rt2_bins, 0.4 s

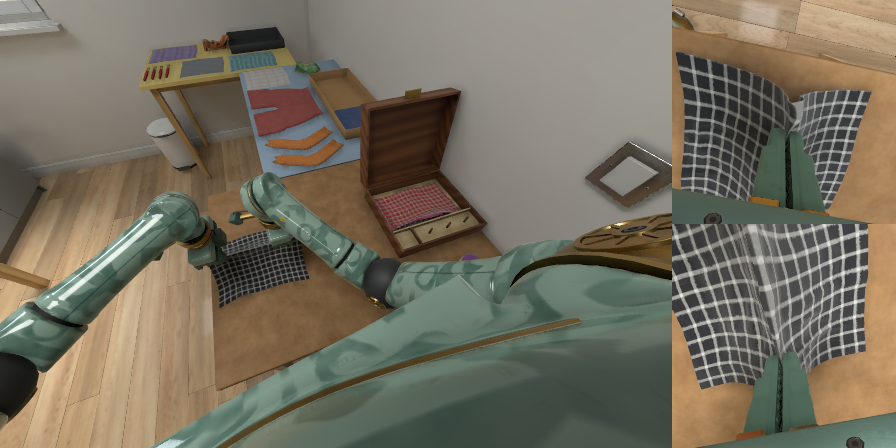R 463 -45 78, 9 -2 -100, 99 -13 9, 2. L 488 120 79, 9 -2 -100, 99 -14 9, 2. Base. Camera 112 -32 619, 51 -25 -82, -45 -89 0

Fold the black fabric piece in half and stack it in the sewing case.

0 129 126 159 126 108 135 255 123 127 158 125 107 135 255 128 128 128
